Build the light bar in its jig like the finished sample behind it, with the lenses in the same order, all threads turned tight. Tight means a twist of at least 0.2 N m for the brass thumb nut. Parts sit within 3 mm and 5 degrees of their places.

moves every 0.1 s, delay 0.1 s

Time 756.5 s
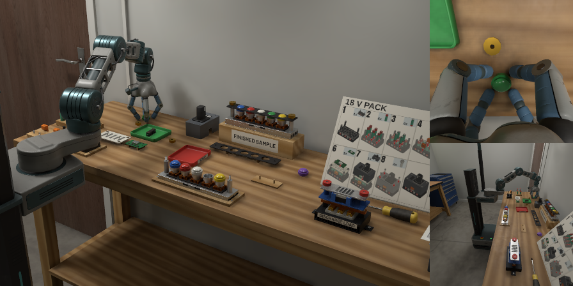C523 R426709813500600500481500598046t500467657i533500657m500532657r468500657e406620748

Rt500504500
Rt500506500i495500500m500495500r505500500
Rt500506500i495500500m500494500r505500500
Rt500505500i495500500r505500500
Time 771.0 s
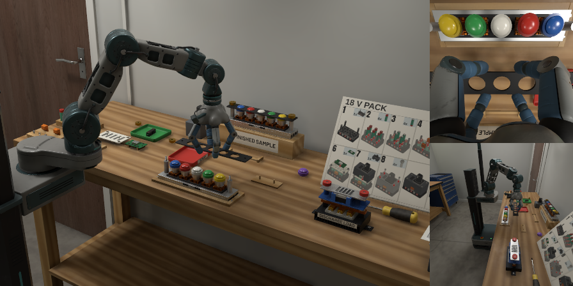C523 R496686675501600500481500598065t500457657i542500657m500542657r458500657e431597661

R476503465e479493477
R481503472
R487503480
R492504488
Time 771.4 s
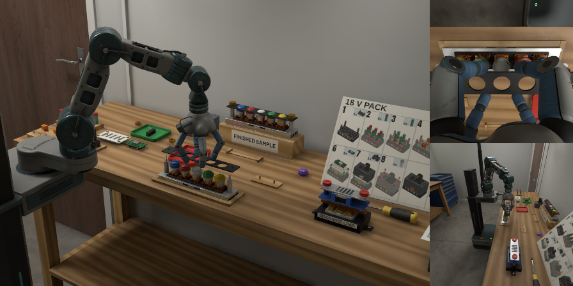C523 R487688661501600500481500598065t500457657i542500657m500542657r458500657e422594651

R496504494
R498503497
hold
hold
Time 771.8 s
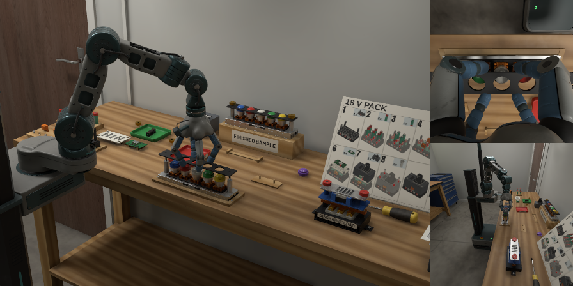C523 R485689659500600500481500598065t500457657i542500657m500542657r458500657e420593649

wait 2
R501501500
R501503500
R500505500
R499505500
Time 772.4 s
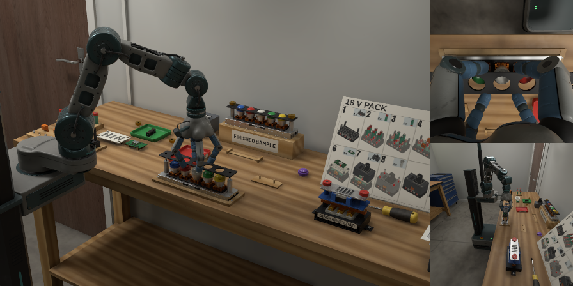C523 R485690659500600500481500598065t500457657i542500657m500542657r458500657e421593649

R500505500
R500505500
R500506500
R500506500
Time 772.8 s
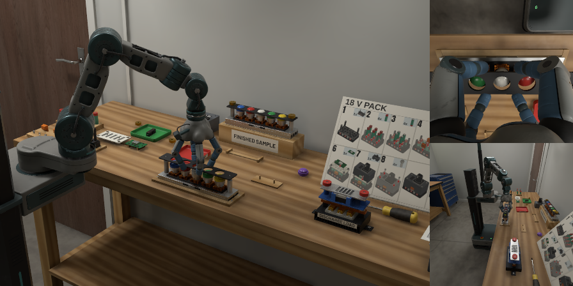C523 R485692659500600500481500598065t500457657i542500657m500542657r458500657e421594649

R500506500
R500505500
R500504500
hold
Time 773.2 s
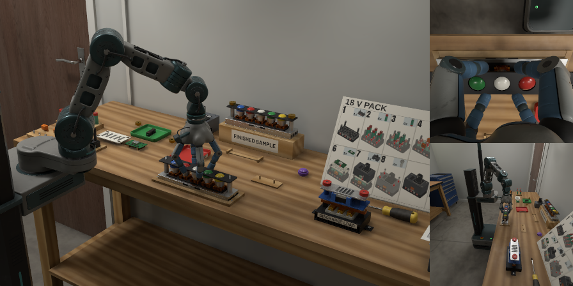C523 R485695659500600500481500598065t500457657i542500657m500542657r458500657e423594649

hold
R500500500t500508498i486499496m501486496r513499496
Rt500503499i495500499m500495499r505500499
Rt500499500i501500500m500501500r499500500
Rt500497500i503500500m500503500r497500500
Rt500495500i505500500m500505500r495500500
Rt500492500i507500500m500508500r492500500
Ri507500500m500508500r492500500
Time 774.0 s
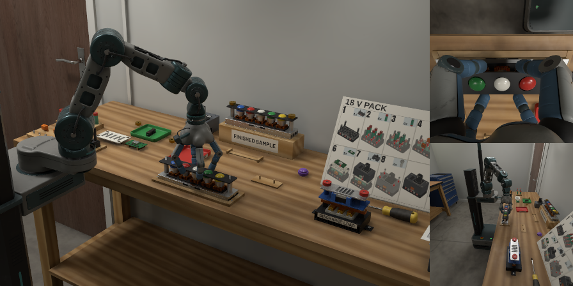C523 R485695658500600500481500598074t500453657i546500657m500546657r454500657e423594649

Ri504500500m500505500r495500500
Rt500499500
hold
Rt500501501
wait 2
R500492500
R499485502t500506500i495500501m500494501r505500501
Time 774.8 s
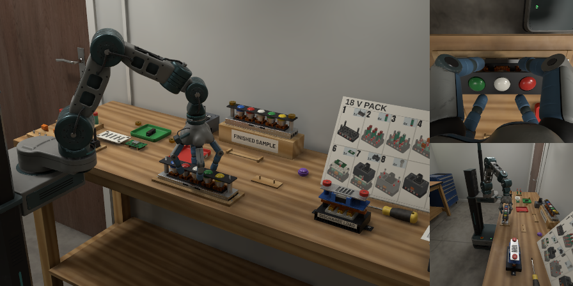C523 R485695658500600500481500598084t500449658i551500657m500552657r448500657e423594649

R496482513t500512500i488500501m500488501r512500501
R492483526t500512499m500488500
R489488540t500506500i495500500m500494500r506500500
R485493550t500501500i499500500
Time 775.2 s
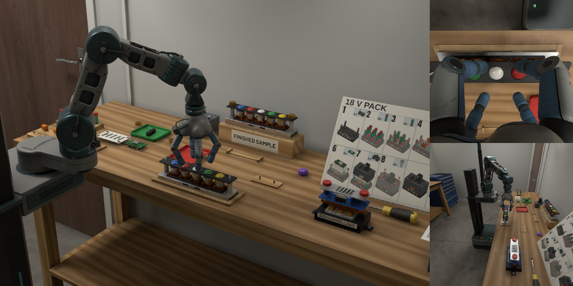C523 R484688664500600500481500598065t500459658i543500658m500543658r457500658e419593651

R484496554t500504499i494500498m500494498r506500498
R484498555t500501500i498500500m500499500r501500500
R485499554t500505499i492500498m500492498r508500498
R485499554t500499500i501500500m500501500r499500500
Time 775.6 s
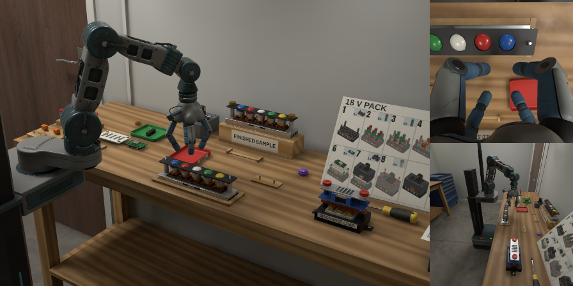C523 R477686686500600500482500598057t500462657i538500657m500538657r461500657e416591660

R484500554t500504499i493500498m500494498r507500498
R484500555t500498501i502500501m500502501r498500501
R485500555
R485501554t500498501e504505526
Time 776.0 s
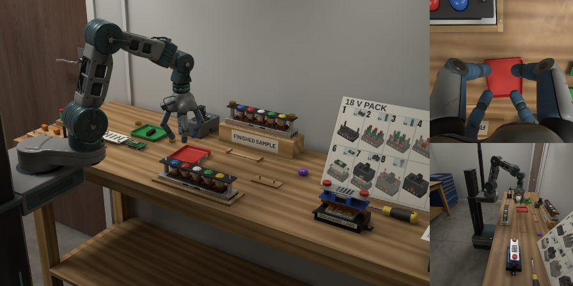C523 R470686712500600500481500598053t500463657i535500657m500536656r464500656e417592675

R484503553
R484505553
R485510554
R486515551
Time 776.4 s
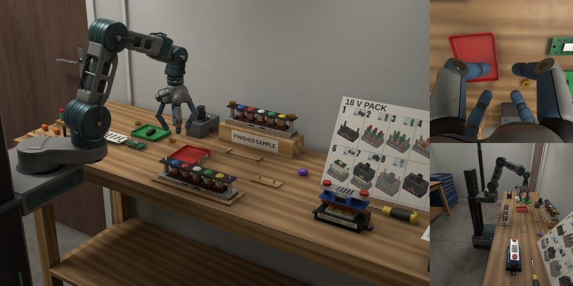C523 R464687732500600500481500598056t500462658i538500657m500538657r462500657e418594684

R488519540
R491522529
R496521517
R499517507
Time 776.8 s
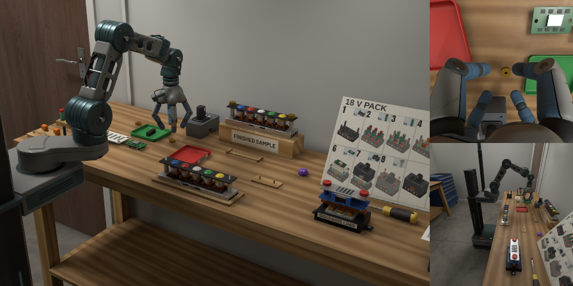C523 R459695750500600499481501598057t500462658i538500658m500538657r462500657e420598699

R499509501
hold
hold
hold
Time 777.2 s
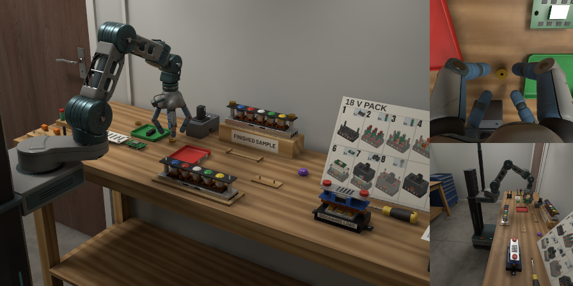C523 R458700752500600500481500598057t500462658i538500658m500538657r462500657e421599701

R500506501
R500512502t500505500i495500500m500495500r505500500
R500517501
R500519500t500505500i495500500m500495500r505500500
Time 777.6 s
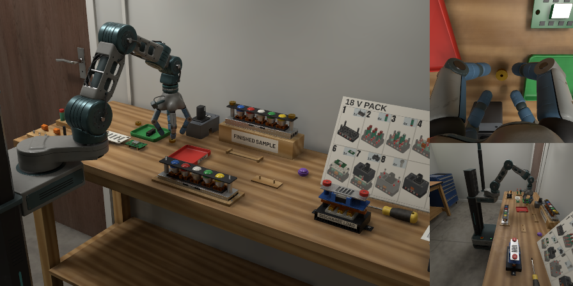C523 R458702752500600500481500598055t500463658i537500658m500537657r462500657e422600702

R500516500t500505500i495500500m500495500r505500500
R500510500t500504500i495500500m500495500r505500500
R500505500t500503499i496500499m500496499r504500499
Rt500507498i490500497m500490497r510500497
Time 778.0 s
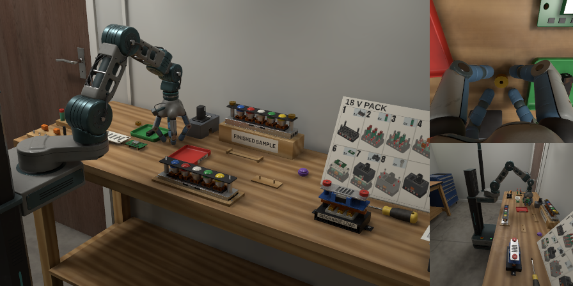C523 R458709753500600500481500598041t500470658i530500657m500530657r470500657e423602705

Rt500503499i497500499m500497499r503500499
Rt500505499i493500498m500493498r507500498
Rt500502501i499500502m500499502r501500502
hold
Rt500502501i499500502m500499502r501500502
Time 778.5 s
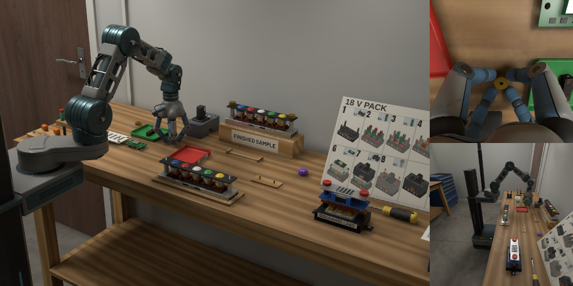C523 R458709752500600500481500598028t500476657i524500656m500523656r476500656e424602705

Rt500504501i496500501m500496501r504500501
Rt500504500i495500500m500495500r505500500
Rt500505500i494500500m500495500r505500500
Rt500506500i494500500r506500500
Rt500503499i495500498m500495498r504500498
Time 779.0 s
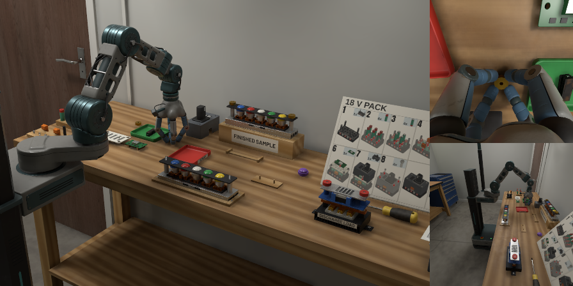C523 R458709752500600500481500598022t500479658i521500658m500521658r479500658e423602705

Rt500507496i489500494m500488494r511500494
Rt500511493i482500489m500481489r518500489
Ri481500489m500481489r518500490
Rm500482490
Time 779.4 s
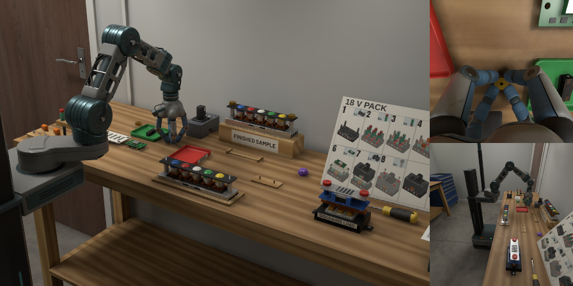C523 R458709753500600500481500598019t500481657i519500658m500519657r481500657e424602705

hold
hold
R500492500
R501484499
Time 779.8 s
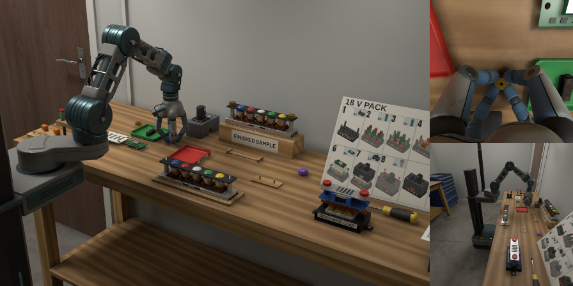C523 R458709752500600500481500598019t500481657i519500657m500519657r481500657e424602705

R502475495
R505469490
R510465479
R515466468
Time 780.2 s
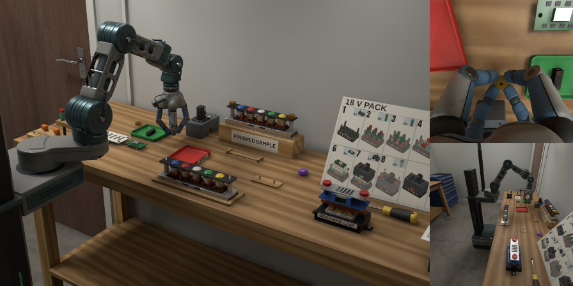C523 R460697749500600500481500598019t500481657i519500657m500519657r481500657e421599700

R518474460
R520482456
R522489454
R523493452
